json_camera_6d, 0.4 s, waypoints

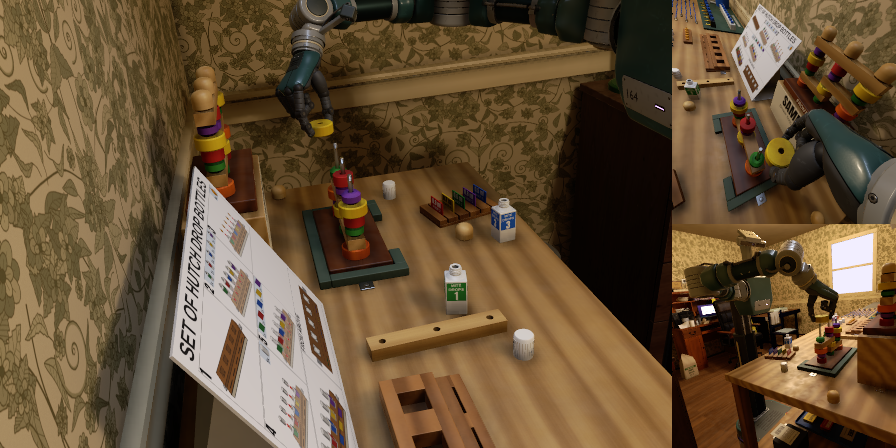R -32 -184 1181, 34 91 24, -59 41 -70, 27, tips 14 17 124, 15 74 125, 6 45 62, -10 42 56, -22 42 51. Base. Camera 572, -10 -89 -45
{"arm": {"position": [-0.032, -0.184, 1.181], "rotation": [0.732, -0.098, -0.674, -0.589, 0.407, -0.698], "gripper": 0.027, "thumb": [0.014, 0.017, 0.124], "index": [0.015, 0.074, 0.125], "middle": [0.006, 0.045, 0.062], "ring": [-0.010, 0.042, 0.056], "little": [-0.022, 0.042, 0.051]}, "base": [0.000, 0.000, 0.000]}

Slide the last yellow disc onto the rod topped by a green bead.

{"arm": {"position": [-0.008, -0.172, 1.166], "rotation": [0.732, -0.093, -0.675, -0.590, 0.407, -0.697], "gripper": 0.012, "thumb": [0.015, 0.029, 0.122], "index": [0.016, 0.062, 0.123], "middle": [0.006, 0.045, 0.062], "ring": [-0.010, 0.042, 0.057], "little": [-0.022, 0.042, 0.051]}, "base": [0.000, 0.000, 0.000]}
